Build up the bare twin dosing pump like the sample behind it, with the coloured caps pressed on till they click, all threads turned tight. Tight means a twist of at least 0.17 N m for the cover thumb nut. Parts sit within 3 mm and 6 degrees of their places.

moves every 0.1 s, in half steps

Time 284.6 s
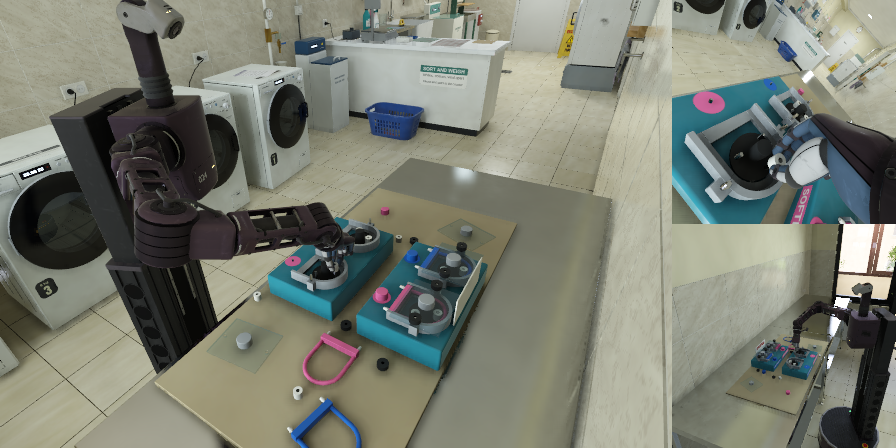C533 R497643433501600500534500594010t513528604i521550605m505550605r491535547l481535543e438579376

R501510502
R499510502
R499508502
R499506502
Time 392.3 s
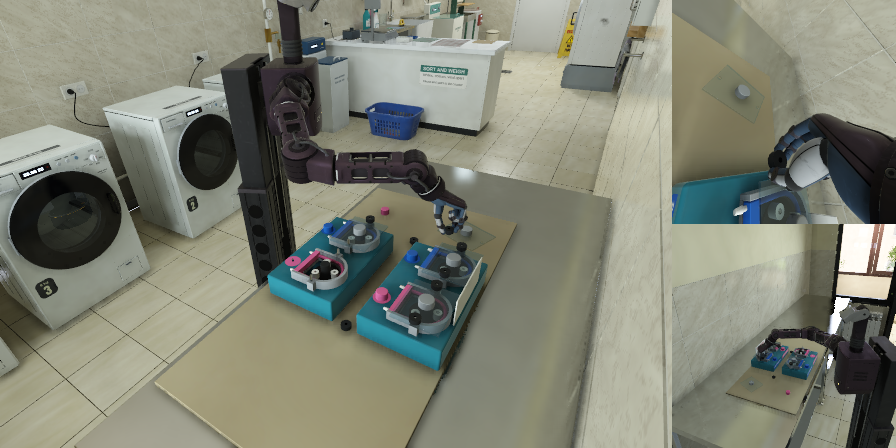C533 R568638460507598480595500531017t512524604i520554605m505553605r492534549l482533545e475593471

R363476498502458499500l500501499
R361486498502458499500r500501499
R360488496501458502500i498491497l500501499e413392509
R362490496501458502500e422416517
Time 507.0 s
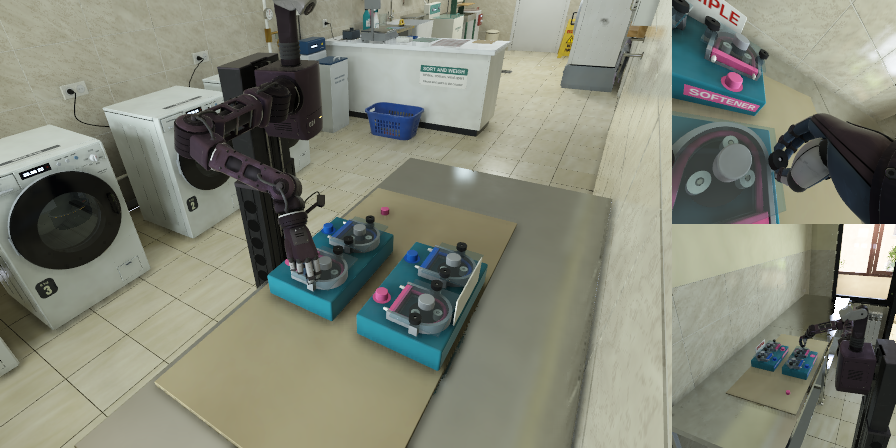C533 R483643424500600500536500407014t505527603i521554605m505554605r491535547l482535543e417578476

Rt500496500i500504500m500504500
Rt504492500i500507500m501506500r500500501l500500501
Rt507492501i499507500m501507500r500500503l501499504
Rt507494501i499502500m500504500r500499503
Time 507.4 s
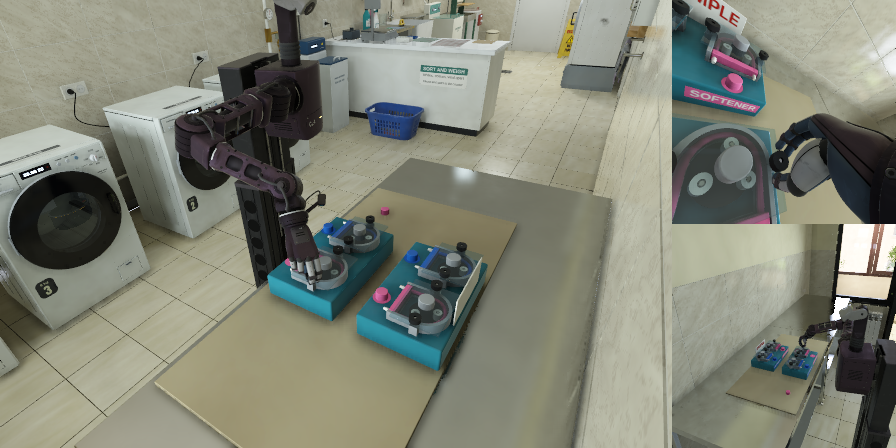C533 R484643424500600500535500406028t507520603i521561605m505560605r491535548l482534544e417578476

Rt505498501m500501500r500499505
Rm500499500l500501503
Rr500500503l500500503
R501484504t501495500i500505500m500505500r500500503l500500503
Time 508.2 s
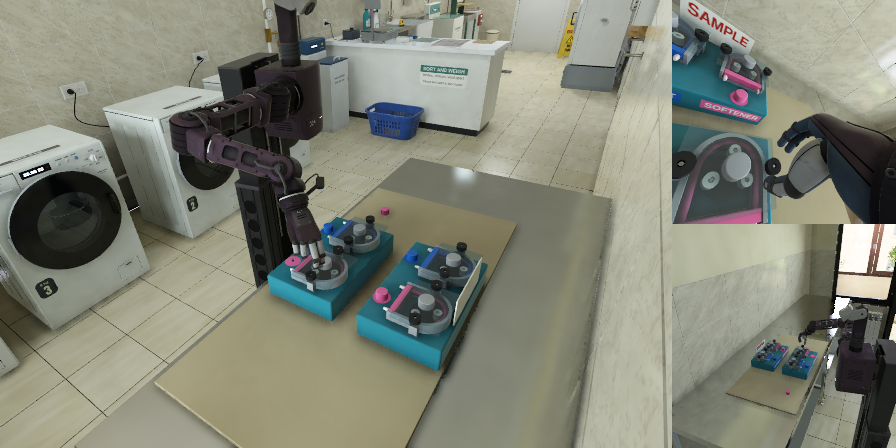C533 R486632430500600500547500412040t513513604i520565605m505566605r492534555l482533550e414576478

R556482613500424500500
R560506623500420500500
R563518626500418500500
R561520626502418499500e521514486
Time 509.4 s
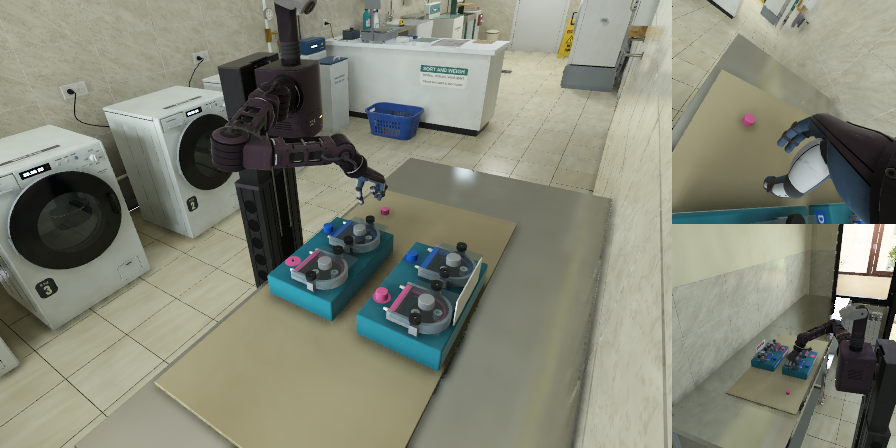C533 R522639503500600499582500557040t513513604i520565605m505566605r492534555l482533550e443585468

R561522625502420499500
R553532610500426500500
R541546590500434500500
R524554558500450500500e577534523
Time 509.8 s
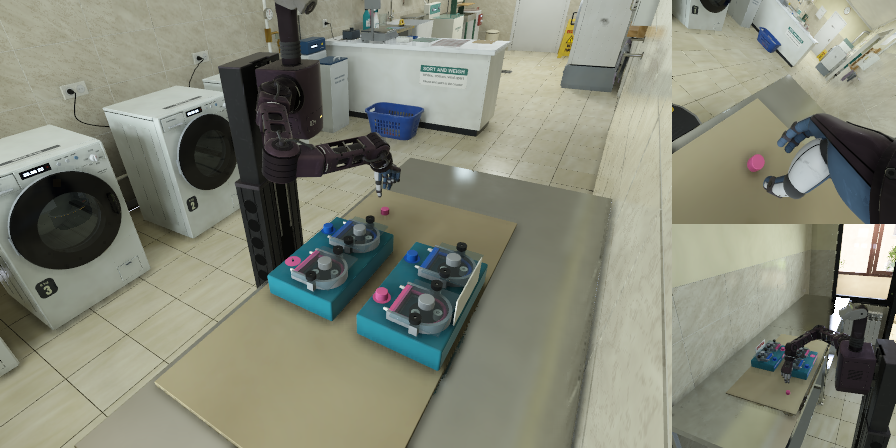C533 R533645525499600500542500591040t513513604i520565605m505566605r492534555l482533550e469594470

R509552527499472498500e537520513
R500540506499488498500e512516507
R498528501
R501516502
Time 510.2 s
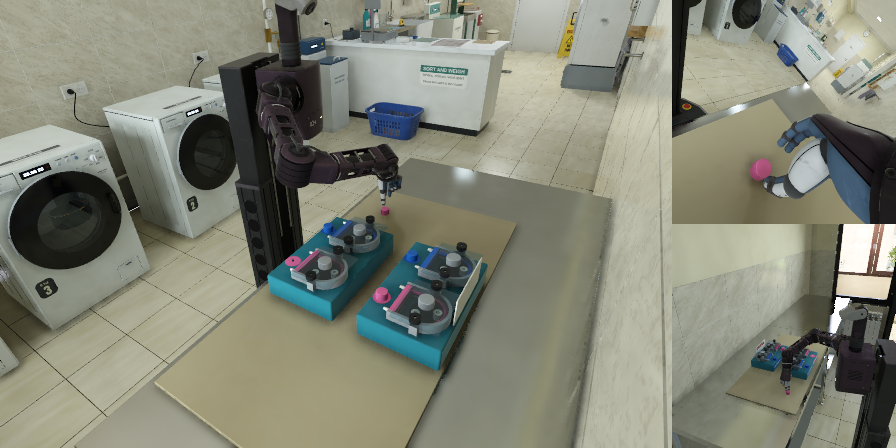C533 R534654528500600500530500595040t513513604i520565605m505566605r492534555l482533550e475598472

R501506502500500500500
hold
hold
hold
hold
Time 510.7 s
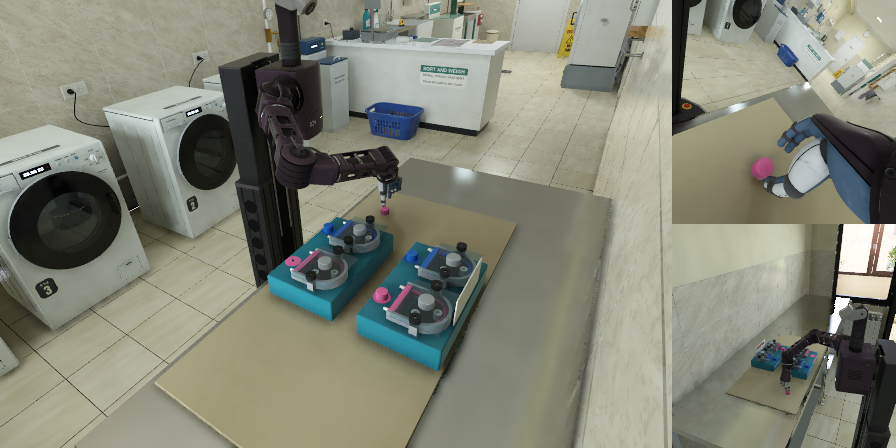C533 R535655528500600500530500596040t513513604i520565605m505566605r492534555l482533550e475598472

R499514504
R499530504
R499540502
R498538501t500505500i500495500m500496500
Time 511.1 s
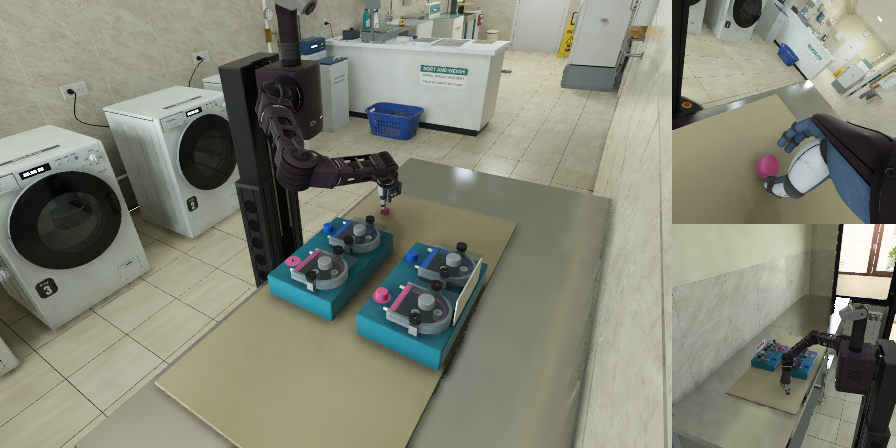C533 R535660528500600500530500596040t513513604i520565605m505566605r492534555l482533550e475601473

R499528502
R499518502t500505500m500496500
R499510502t500504500i500496500m500496500
Rt500503500i500496500m500496500
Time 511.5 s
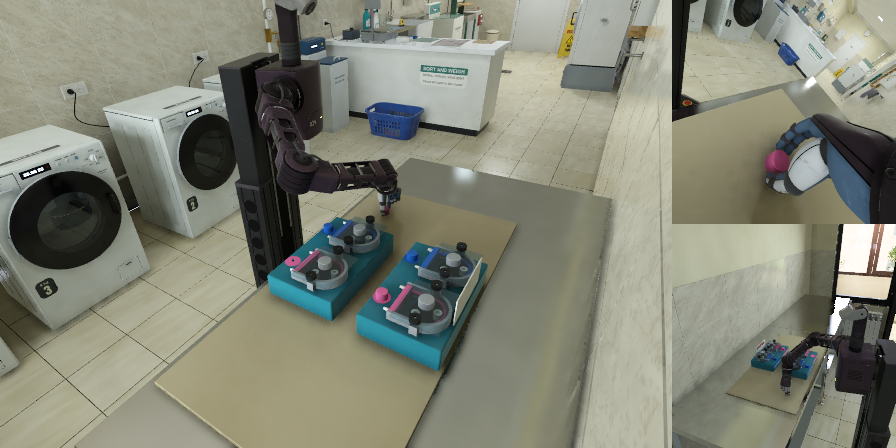C533 R534664528500600500530500596030t513518604i520560605m505561605r492534555l482533550e475603474

Rt500503500i500496500m500496500
R501498502t500503500i500496500m500496500
Rt500504500i500496500m500496500
Rt500499500i500501500m500496500
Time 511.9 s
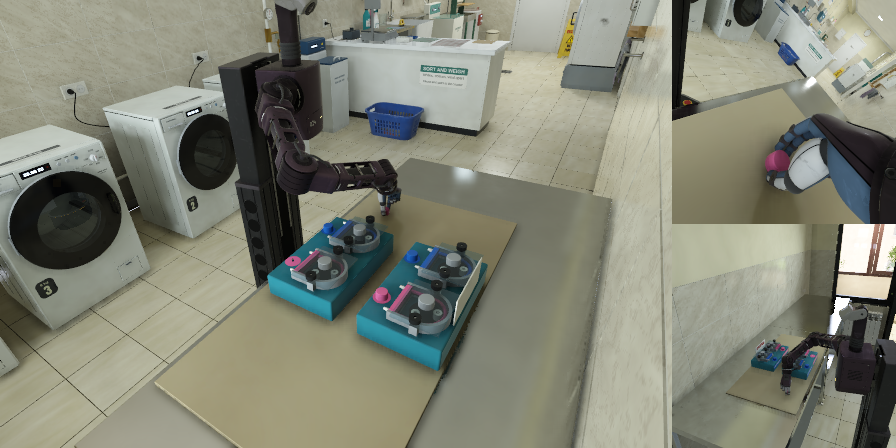C533 R534664528500600500530500595024t513520605i520556605m505557605r492534555l482533550e475603474

Rt500502500i499499500m500499500
Rt500508498i499497499m500498499r500500499l501500499
Rt501513497i499495499m500497498r500500497l501500498
Rt501510498i500496499
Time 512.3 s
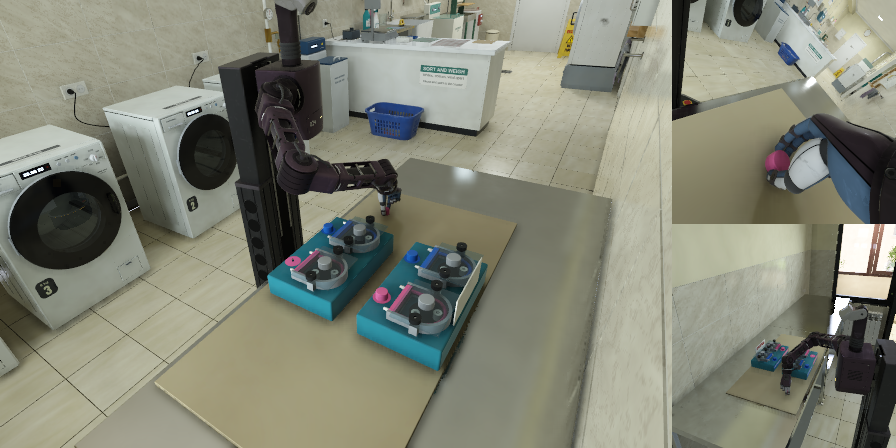C533 R534664528500600500530500596022t513521604i520556605m505556605r492534554l482533549e475603474

Ri500495499m500496499l501500498
Rt501509498m500495499r500500498l501500498
Rt501510498i499494499r500500498
R499484502t501511497m500494498r500500498l500500498
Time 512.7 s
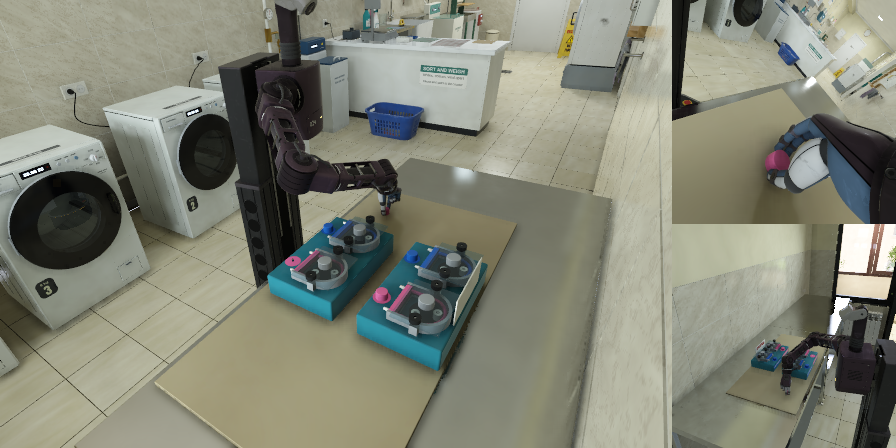C533 R534664528500600500530500595022t513522604i520556605m505556605r492533552l483533547e475603474

R499454502t501512497i499493498r500500498l500500498
R489422491500504500500r500500498
R476398471500512500500r500501498l500500498
R452404447500520500500t501513497m499493498l500501498e419440470
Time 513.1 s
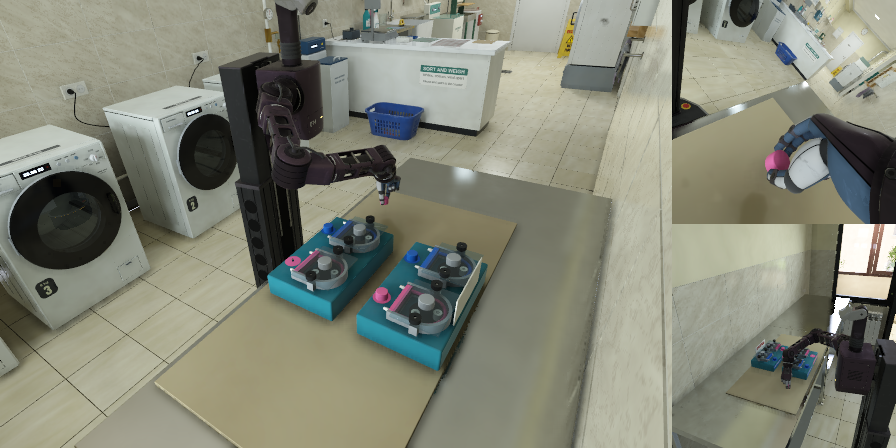C533 R532651526500600500533500594021t513522604i520555605m506556605r492533549l482533545e470597471

R431432421500526500500t501515496i499493498m499493497e385444473
R418462404500528500500r500501499
R412480395500530500500l500501499
R412490395501530502500
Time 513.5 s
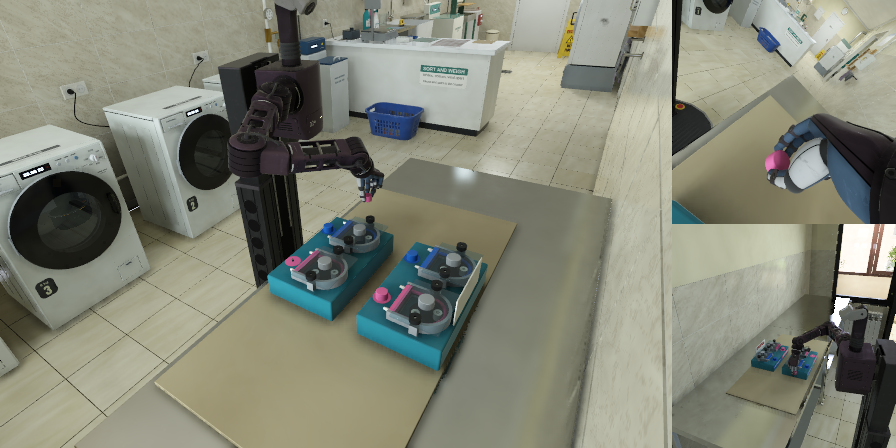C533 R517641507501600500551499586021t513522604i520555605m505555605r492535548l482534543e445587468

R412492395499530502500
R413492393499528502500r499501499
R413490393500528500500
R413490393500528500500
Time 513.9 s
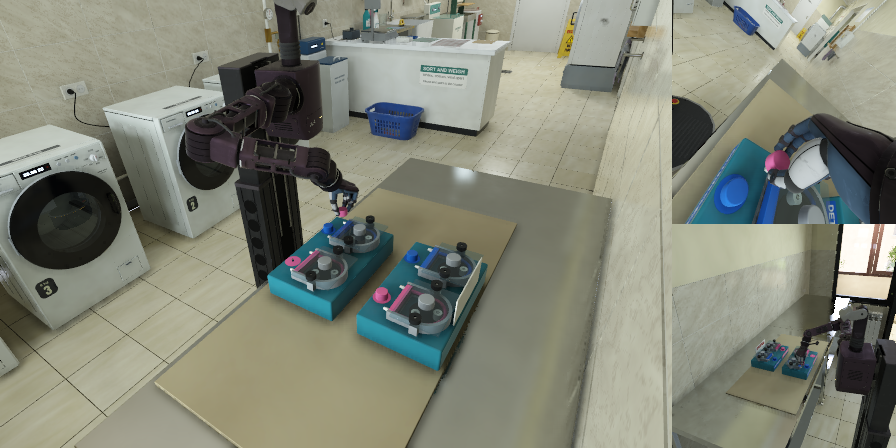C533 R501639488500600500565500576021t513522604i520555605m505555605r491535547l482535543e422578473

R411492394498530501500e431478535
R414492395499530502500
R414492395500528500500
R420498402500526500500
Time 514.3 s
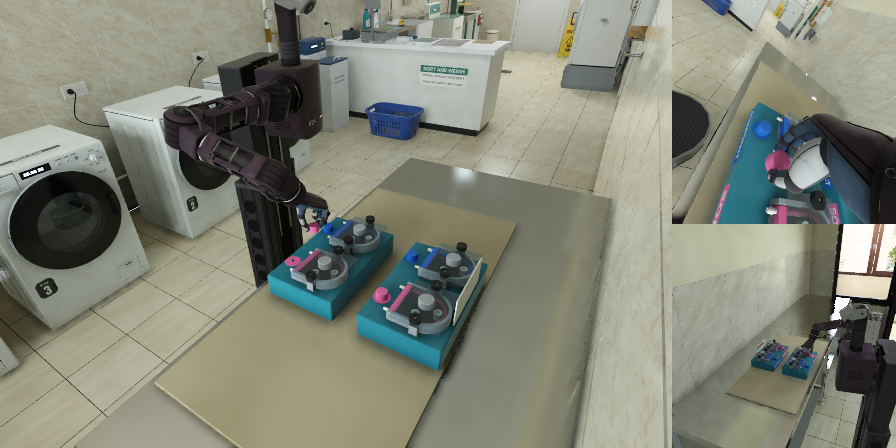C533 R483637466501600500580499561021t513522604i520555605m505555605r491536547l482535542e409574480

R428506412499524502500
R450518437499520502500
R477532467499512502500
R493536489498506501500
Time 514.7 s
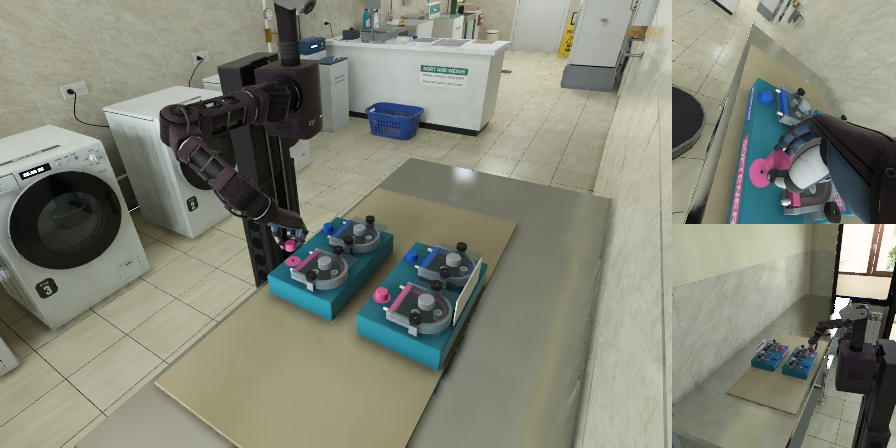C533 R469641450501600500588499547021t513522604i520555605m505555605r491536547l482535542e407574482

R500526500
R502514501
R503506503
hold
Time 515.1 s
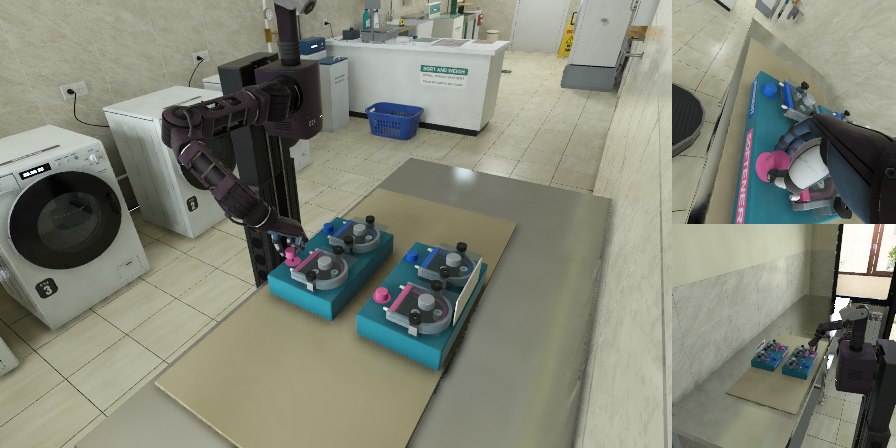C533 R469645450501600500589500546021t513522604i520555605m505555605r491536547l482535542e408575481

hold
R502500501
hold
Ri498492498
hold
R502502501
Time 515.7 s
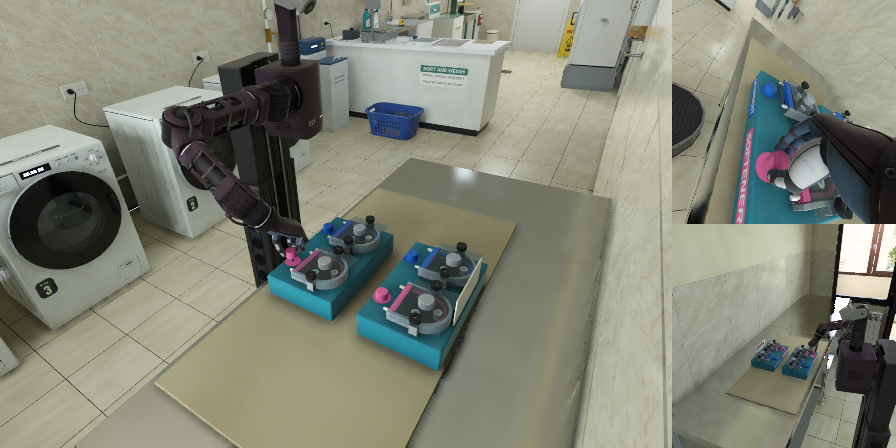C533 R469645450501600500589500546021t513522604i520555605m505555605r491536547l482535542e408575481

R504506501
R504508501
R502510501
R501510502
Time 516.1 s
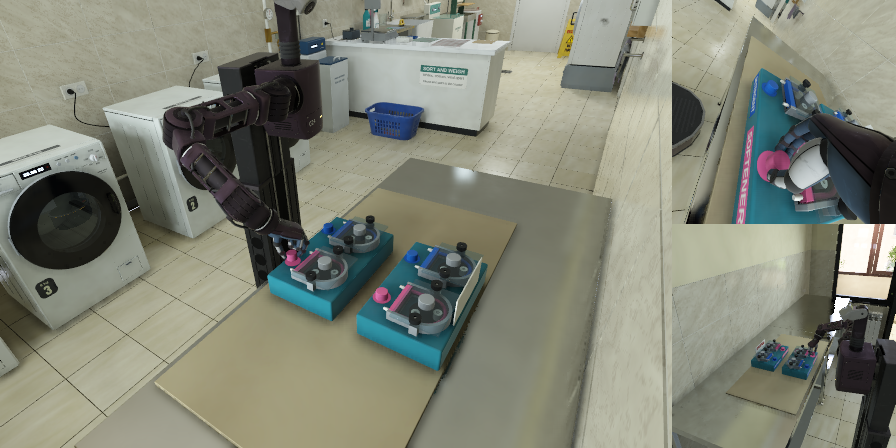C533 R469647450501600500589500546021t513522604i520555605m505555605r491536547l482535542e409575480

R501510502
hold
hold
hold
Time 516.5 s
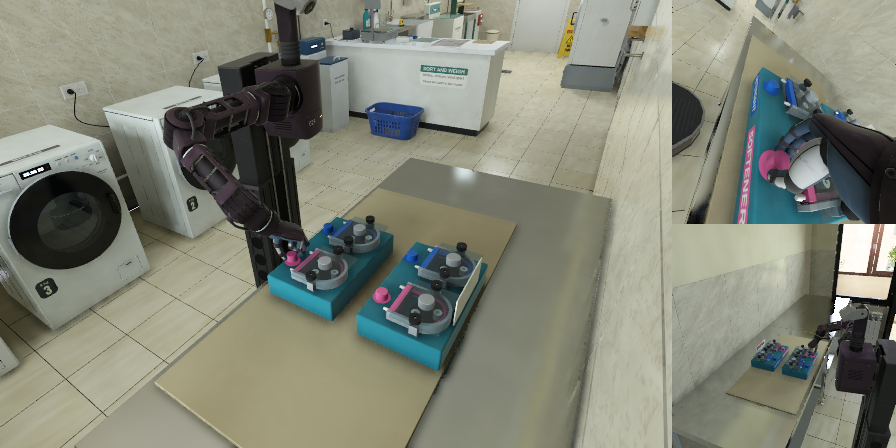C533 R469648450501600500589500546021t513522604i520555605m505555605r491536547l482535542e409576480

R501504502
R501506502t500511497i499494498m501495499
R501508502t500504499i500498499m500498499
Rt500499500i500501500m500501500
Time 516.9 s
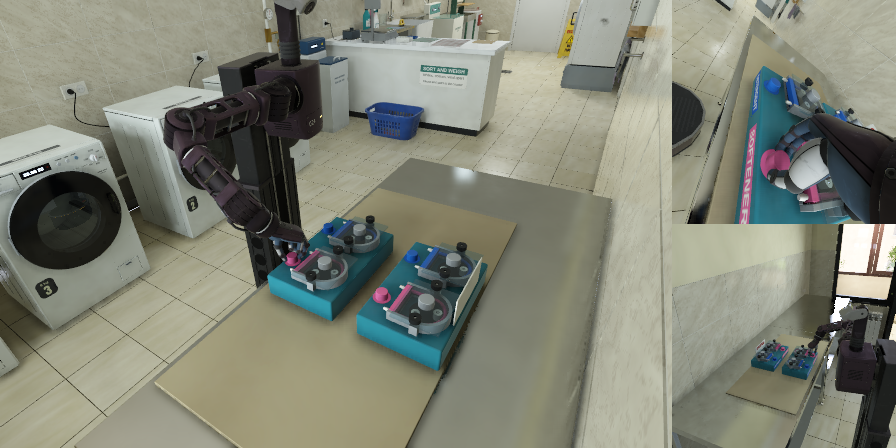C533 R469649450501600500589500546022t513521604i520556605m505556605r491536547l482535542e410576480

Rt500497500i500503500m499503500
Rt500497500
hold
R502500501i500502500
Rm501501500r500498502l500499501
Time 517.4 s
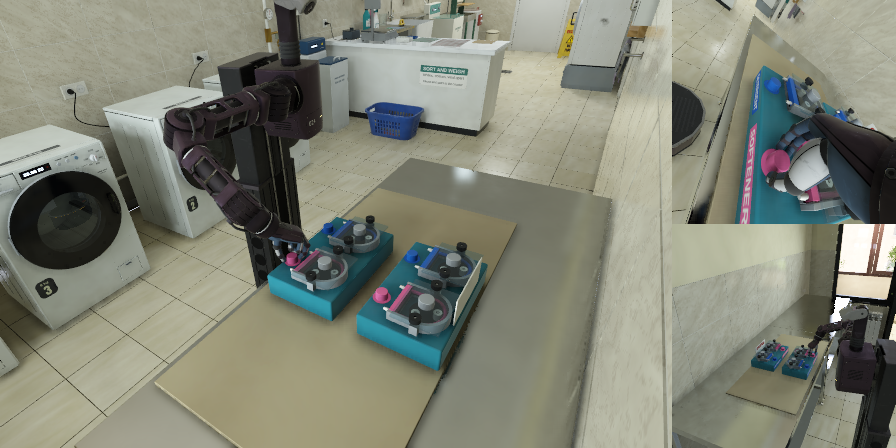C533 R469649450501600500589500546028t513518604i520559605m504559605r491536547l482535542e410576480

Rr500498505l500498504
Rr500499504l500499503
R502490501l501499505
R502474501501500502500r500500502
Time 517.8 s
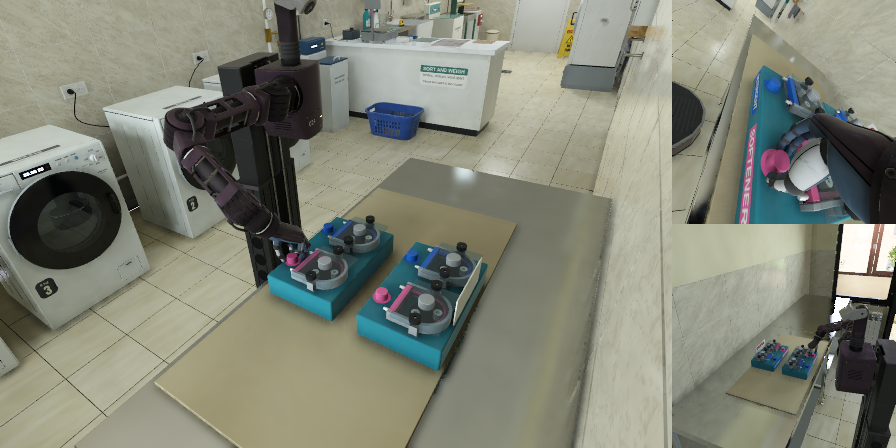C533 R469649449501600500589500546029t513518604i520560605m505560605r491534551l482533546e410576480

R502470501t500512500i500488500m500488500r500500504l501500504
R502482501
R502494501t500509500i500493500m500492500
Rt501510497i499495498m500495498l500500499
